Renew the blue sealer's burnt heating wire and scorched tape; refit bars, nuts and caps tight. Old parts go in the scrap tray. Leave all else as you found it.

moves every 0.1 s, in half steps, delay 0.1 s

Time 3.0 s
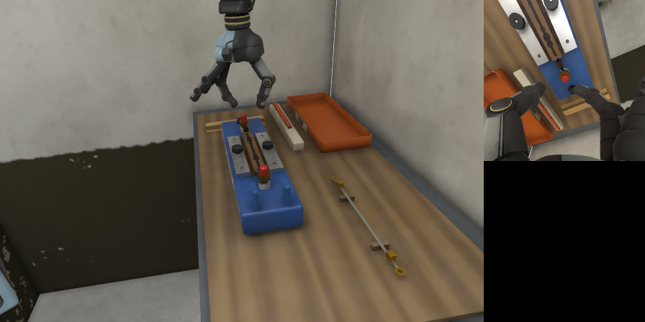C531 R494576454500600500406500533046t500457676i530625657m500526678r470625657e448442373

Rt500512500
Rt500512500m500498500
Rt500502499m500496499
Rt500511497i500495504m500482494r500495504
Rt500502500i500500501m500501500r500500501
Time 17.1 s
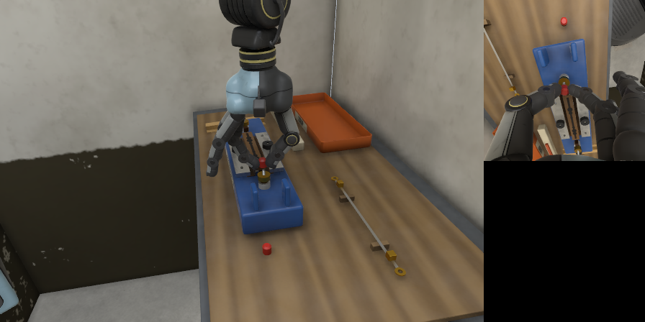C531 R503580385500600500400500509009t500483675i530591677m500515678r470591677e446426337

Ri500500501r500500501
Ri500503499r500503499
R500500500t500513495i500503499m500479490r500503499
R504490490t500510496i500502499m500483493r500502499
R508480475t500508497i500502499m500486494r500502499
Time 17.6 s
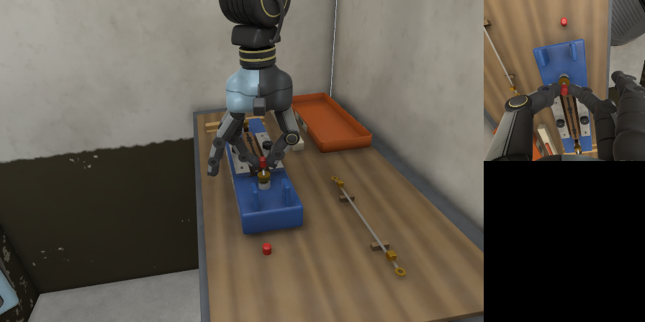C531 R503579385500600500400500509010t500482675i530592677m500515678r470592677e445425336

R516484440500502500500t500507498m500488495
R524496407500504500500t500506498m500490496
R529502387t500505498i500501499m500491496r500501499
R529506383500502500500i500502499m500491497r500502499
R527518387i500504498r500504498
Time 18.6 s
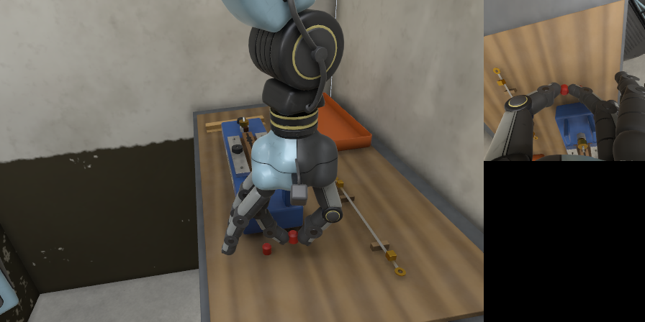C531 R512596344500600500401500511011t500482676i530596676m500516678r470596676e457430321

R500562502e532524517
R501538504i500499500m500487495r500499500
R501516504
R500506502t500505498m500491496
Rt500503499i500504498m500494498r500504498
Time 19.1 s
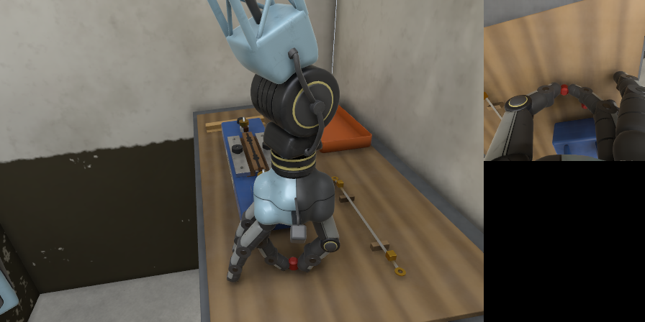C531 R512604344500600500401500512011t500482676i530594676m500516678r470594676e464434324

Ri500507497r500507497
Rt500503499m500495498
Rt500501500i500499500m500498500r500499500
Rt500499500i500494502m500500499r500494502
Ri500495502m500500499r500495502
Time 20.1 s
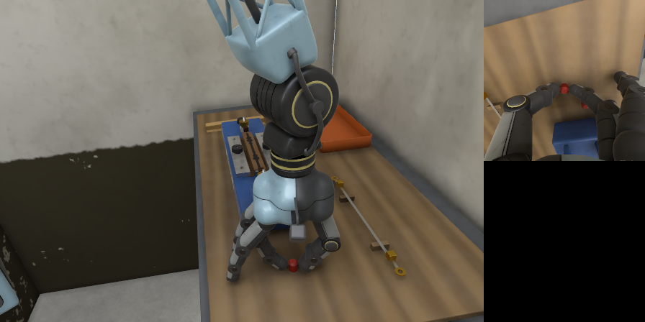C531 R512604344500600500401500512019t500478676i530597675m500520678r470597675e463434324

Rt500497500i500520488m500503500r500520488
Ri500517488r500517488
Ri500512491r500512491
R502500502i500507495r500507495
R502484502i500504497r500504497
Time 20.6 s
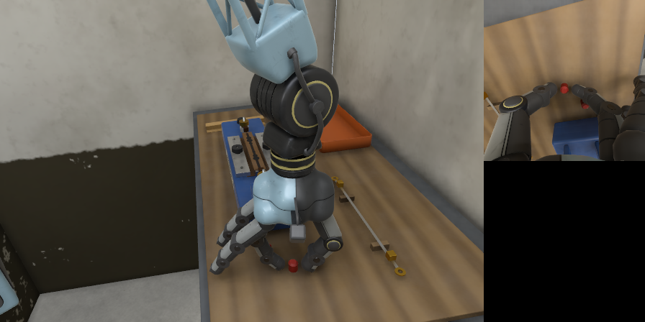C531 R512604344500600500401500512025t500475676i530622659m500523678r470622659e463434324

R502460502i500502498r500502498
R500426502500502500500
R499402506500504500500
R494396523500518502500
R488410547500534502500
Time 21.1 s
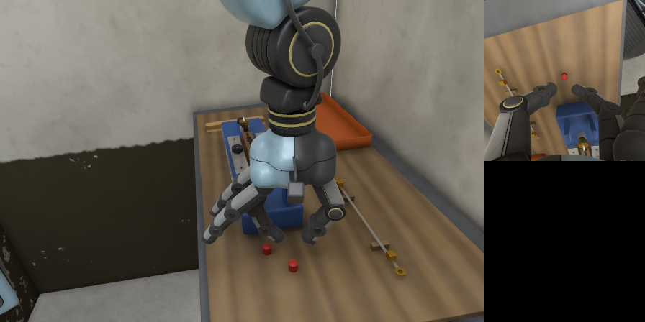C531 R511584346501600500401501517025t500475676i530624657m500523678r470624657e448424321

R482448572500550502500
R475482587500562502500
R474502593500566500500
R472504593500566500500
R472502593502566500500
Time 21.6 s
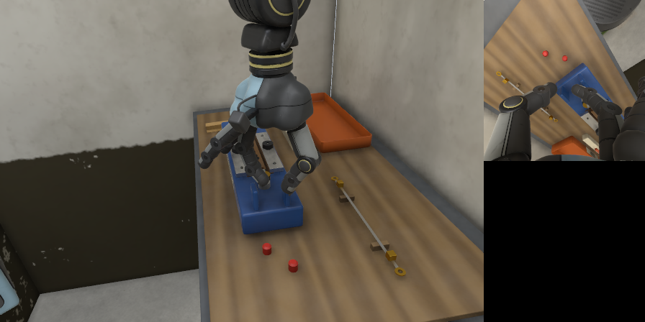C531 R505576367500600499425501566025t500475676i530624657m500523678r470624657e440422332

R474504593502566500500
R474504593500568500500
R472502593500568500500
R472502593502566500500
R473504591502566500500
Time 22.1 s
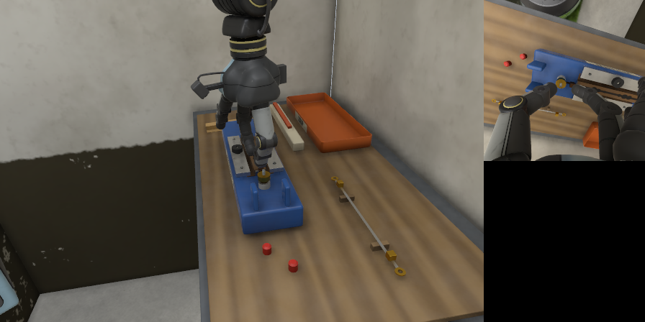C531 R498576391500600500477500597025t500475676i530624657m500523678r470624657e436424347

R473504591502566500500
R473504591500566500500e465506551
R473504589500564500500e465508551
R476508583502560500500e470508546
R485522556502542500500e485508532
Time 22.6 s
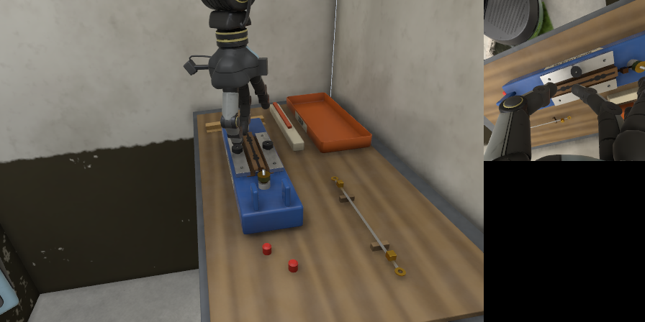C531 R491577414500600500536500593025t500475676i530624657m500523678r470624657e431428362

R493534529502522500500
R498528510
hold
hold
hold
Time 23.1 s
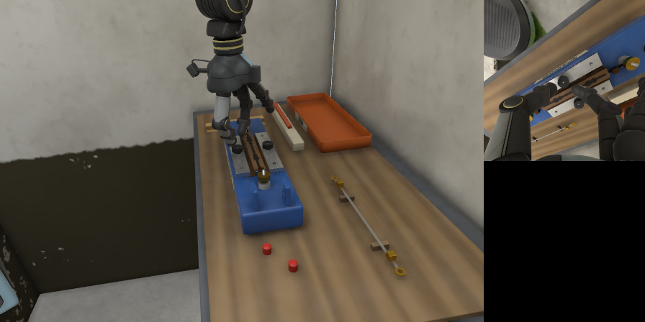C531 R490581418500600500545500589025t500475676i530624657m500523678r470624657e431430367

R504518503500504500500t500501500m500499500
R502526502500508500500t500504500m500495500
R502522502500508500500
R500510502t500504500m500495500
R500512502t500501500m500499500
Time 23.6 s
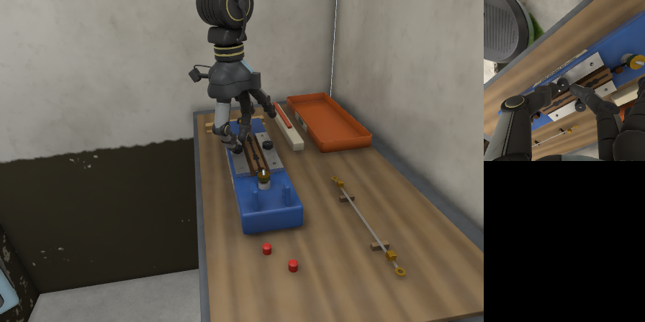C531 R490584418500600501549499587017t500478676i530624657m500519678r470624657e432431368

R502520502498492500500t500504499i500498502m500494498r500498502
R502518502498456500500t500501500i500501500m500499500r500501500
R500508502500418500500t500501500i500501500m500498500r500501500
R502508502500398500500t500503499i500497503m500494498r500497503
R502508502500394500500
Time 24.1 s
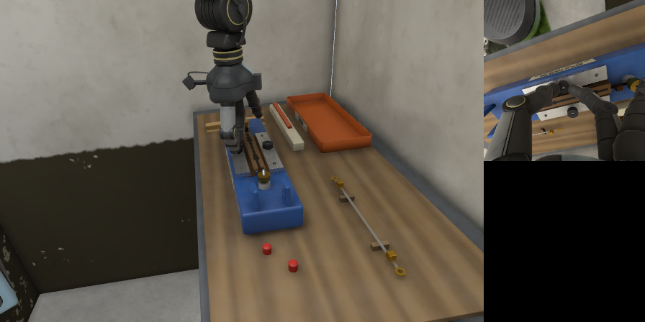C531 R489586418500600500502500600013t500480675i530624657m500516677r470624657e437432365

R500506502500396500500t500503499i500496504r500496504
R502506502500398502500i500498502r500498502
R502508502500398502500m500496499
R502508502500398500500i500499501r500499501e518494464
R500506500502398500500e516494466
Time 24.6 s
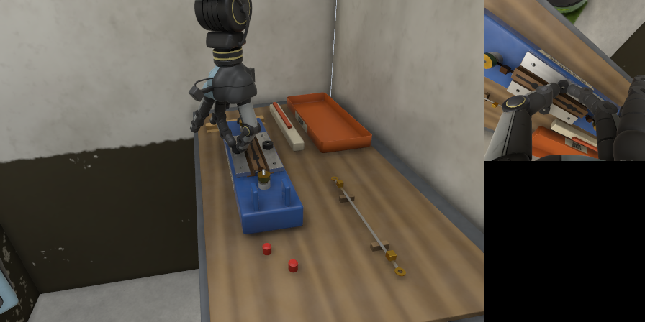C531 R489586418500600499420500561012t500480675i530619662m500516677r470619662e445432358

R500506502500400500500
R502508502500400500500
R502508502500398500500
R502506500500398502500
R502508500500400502500
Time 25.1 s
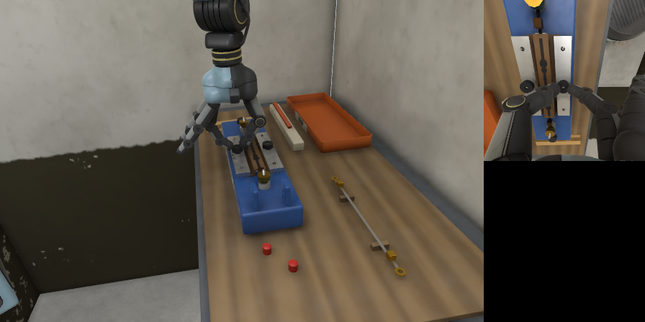C531 R489586417500600500404500473012t500480675i530619662m500515677r470619662e453434350

R502508500500402500500
R500500502500432500500
R500492502500470500500
R502492502m500496498
R502496502t500503500i500499500m500496499r500499500
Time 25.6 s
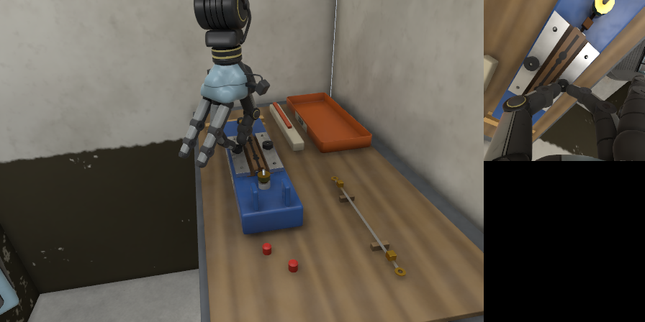C531 R489585417501600500428500431007t500482674i530619662m500512676r470619662e457435345

Rt500504500i500499501m500496499r500498501
Rt500498502i500507494m500505503r500507494
R502502502500504502500t500497502i500507494
R502502502500534502500m500506502
R502504502500554500500
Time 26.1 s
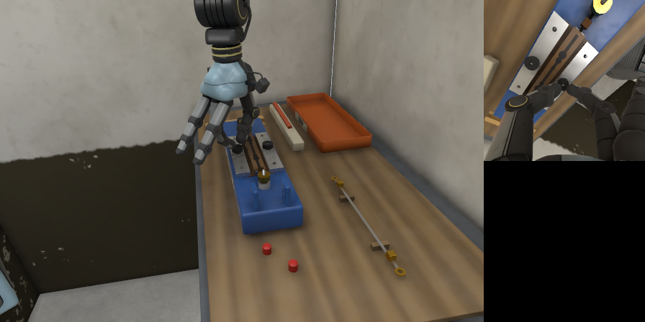C531 R489584417500600500421500438010t500482676i530624658m500515678r470624657e457434345

R499504504500536500500
hold
R504504501500500500500
hold
R500502502
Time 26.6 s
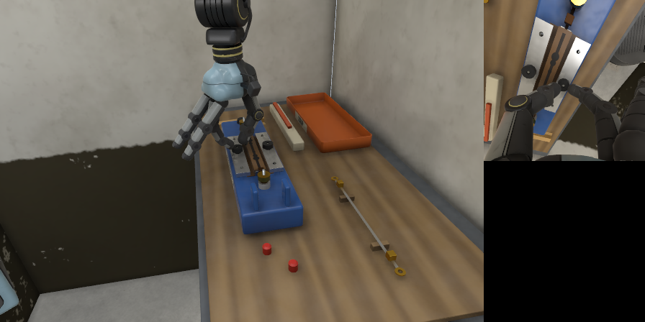C531 R489584417500600500413500452012t500481676i530625657m500516678r470625657e455434346

R502504502500510500500
R502504502500540500500
R499504504500566500500
R499502504500578500500
R501502504500584500500
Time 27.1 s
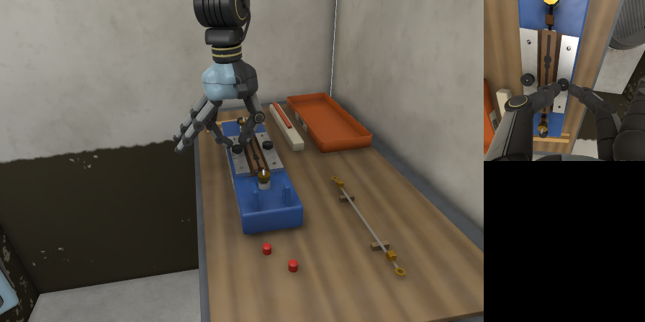C531 R489585418500600500400500491012t500481676i530625657m500516678r470625657e451433350

R503502505500590500500
R501502504500596500500
R502502502500598502500
R502504502500600502500
R504504503500600500500
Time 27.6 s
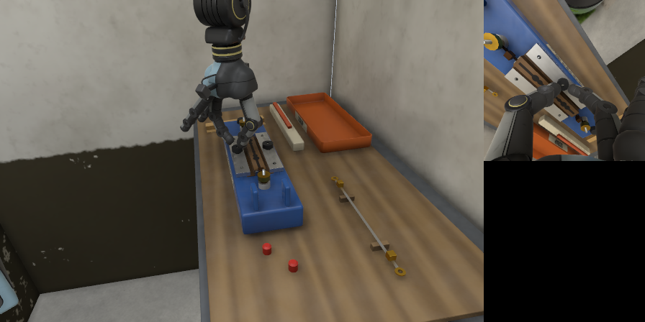C531 R489584418500600500430499571012t500481676i530625657m500516678r470625657e444431357

R504504503500600500500
R504502503500600500500
R504502503500600500500
R502504502498598500500
R502504500500598500500
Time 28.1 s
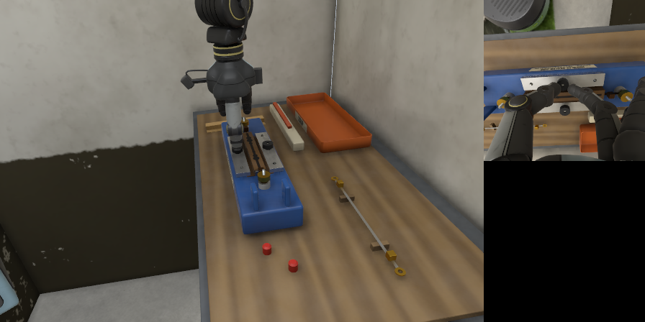C531 R489584418500600500515500599012t500481676i530625657m500516678r470625657e437431364

R504504501500600500500
R504502499500600500500e458494521
R502502500500600500500
R502504500500600500500
R502504498500598500500
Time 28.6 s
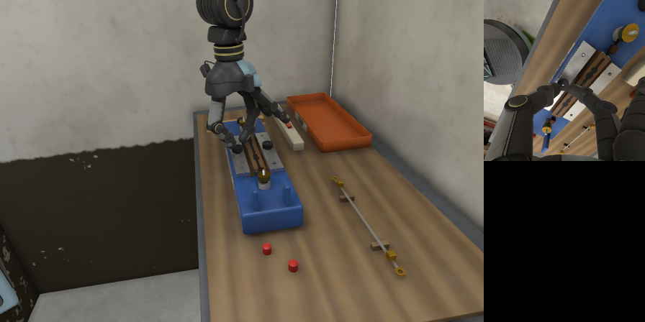C531 R490584418500600500588500547012t500481676i530625657m500516678r470625657e429432372

R502504500500598500500
R502502500500600500500
R502502500500600500500
R502504500500600500500
R500504500500600500500
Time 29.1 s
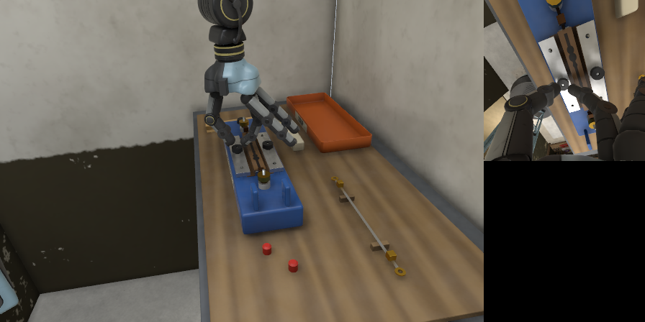C531 R490584417500600500591500458012t500481676i530625657m500516678r470625657e421434380

R500504500500598500500
R500502500500598500500e453506527
R500504500500600500500
R500504502500600500500
R500504502500600500500
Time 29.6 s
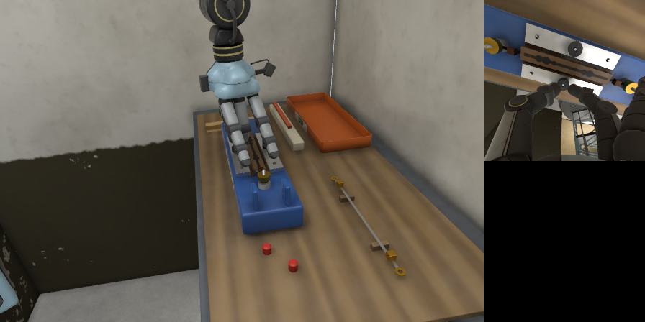C531 R489584417500600501520501402012t500481676i530625657m500516678r470625657e411438389

R500502502500598500500
R500504502498598500500
R500510502498574500500
R502518502500534500500
R502518500500482500500
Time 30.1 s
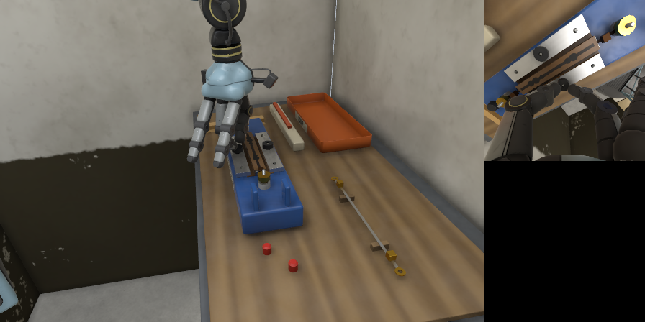C531 R489585417500600500452500412012t500481676i530625657m500516678r470625657e404444397

R504512499500434500500
R504508501500406500500
R504508501498398502500
R502508502498396502500
R500508502498396500500
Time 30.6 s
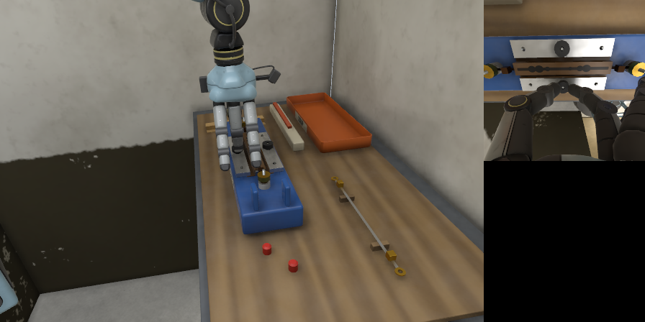C531 R490586417500600500526500403012t500481676i530625657m500517678r470625657e413439389

R502508500500398500500e525476458
R502508500498398500500
R502508502498398500500
R502508502498398500500
R502510502498396502500
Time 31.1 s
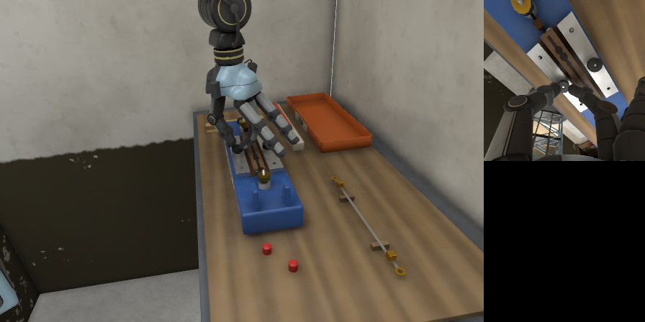C531 R490586418500600500593500463012t500481676i530625657m500517678r470625657e421435380

R502510502498396500500
R502508502500398500500
R502510500500398500500
R502510500500398500500
R502508502500398500500
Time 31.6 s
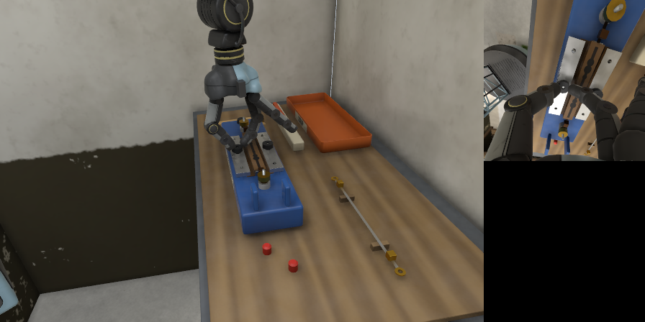C531 R489586418500600500585500552012t500481676i530625657m500517678r470625657e430432372

R502510502500398500500
R502510502500396500500
R502510502500396500500
R502510502500398500500e517492468
R502510502500398498500
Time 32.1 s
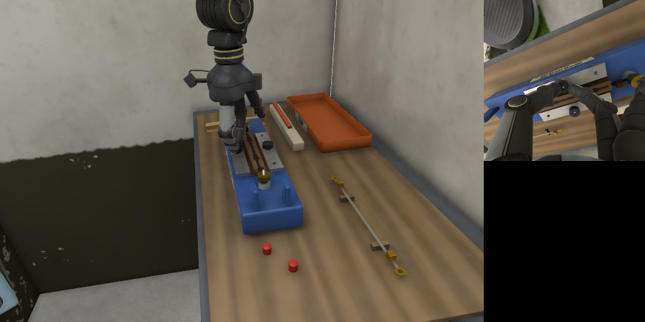C531 R489586418499600500509500600012t500482676i530625657m500517678r470625657e438432364

R500510502500398498500m500499500
R502510502500398500500
R502510502500396500500
R500510502500396500500
R500510502502398500500
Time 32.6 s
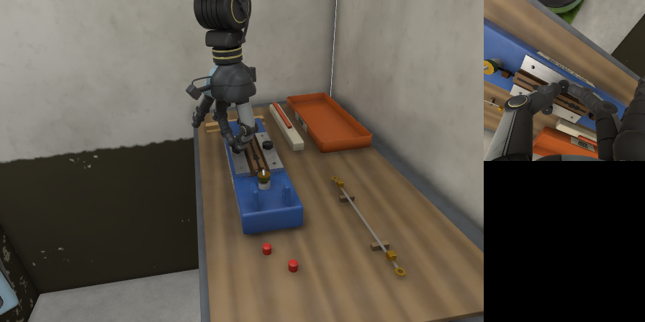C531 R489586418501600499426501567012t500482676i530625657m500517678r470625657e445432357

R502510502502398502500
R502510502500398502500
R500510502500398500500
R500510502500396500500
R500510502500396502500t500499501
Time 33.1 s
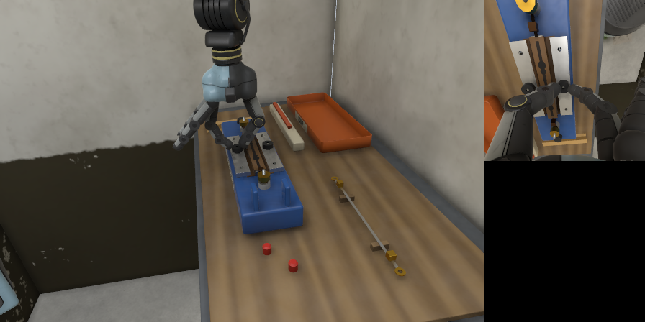C531 R489586417501600500402501481012t500481676i530625657m500516678r470625657e454434349

R502512502500398502500e528504464
R502506502500416502500e517500468
R500498502500454502500
R499494504
R499496504
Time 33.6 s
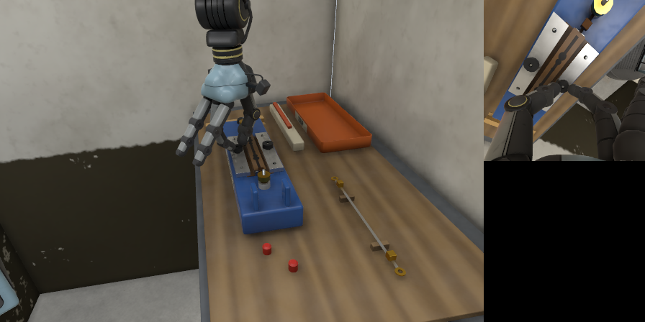C531 R489585417500600500428500431012t500480676i530625657m500516678r470625657e459435343

hold
Rt500501499
hold
R502502502500518500500
R502502502500558500500
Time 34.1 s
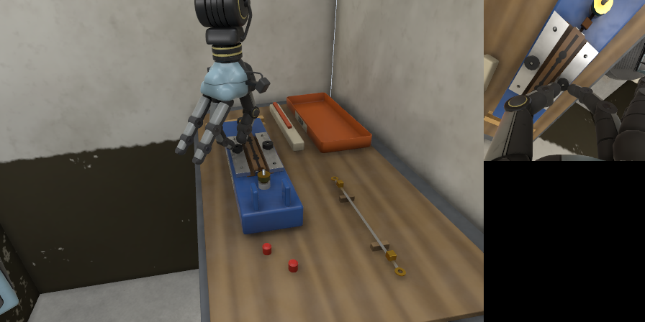C531 R489584417500600500424500435011t500481676i530625657m500516678r470625657e458435343

R501502504500588500500
R501502506500600500500
R501504504500602500500
R502504502500602500500
R501502504500600500500
